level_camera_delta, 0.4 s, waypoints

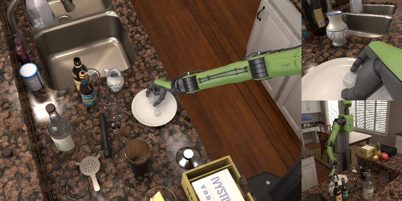R -14 1385 869, -50 81 -32, -54 0 84, 26, tips 15 18 125, 15 75 126, 6 43 74, -10 40 66. Camera 2318, -1 85 53, 100 1 0

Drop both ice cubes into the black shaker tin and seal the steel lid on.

R499501499500500500497t500503500i500498500m500500500r500500500
